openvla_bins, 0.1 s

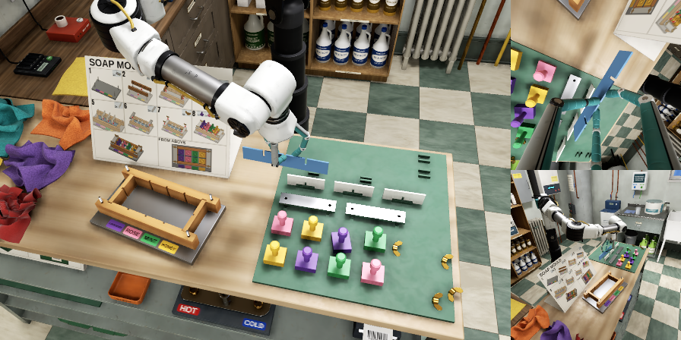R 70 -30 1038, 15 43 89, 27 -88 38, 23, tips 0 3 195, 22 13 200, -21 13 200. Base. Camera 914, -6 -64 -76

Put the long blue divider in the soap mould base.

106 132 126 130 130 129 35 128 128 128 128 128 128 128 128 128 128 128 128
